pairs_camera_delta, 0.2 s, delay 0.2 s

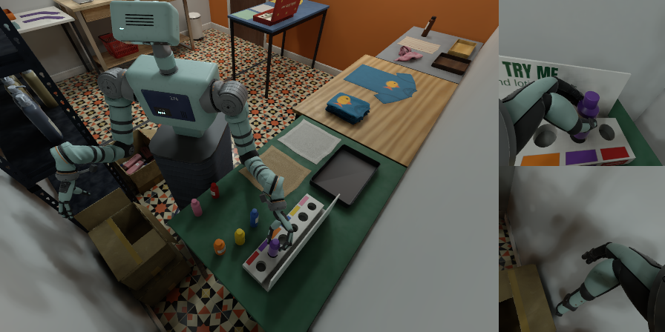R -645 148 851, -1 64 77, -22 75 -63, 81, tips 13 -10 103, 18 89 104, 3 90 105. L 87 264 751, -45 89 -3, -86 -42 30, 29, tips 12 -18 104, 17 -59 105, 3 -60 105. Base. Camera 848, 1 -64 -77

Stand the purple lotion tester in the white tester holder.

R: position x=+0 y=+0 z=+0 | L: position x=+0 y=+6 z=+8 grip=-15 thumb thumb_x=+2 thumb_y=-26 thumb_z=-8 index index_x=+0 index_y=+17 index_z=-5 middle middle_x=+1 middle_y=+9 middle_z=-3 | base forward=+0 left=+0 turn_left=+0.0
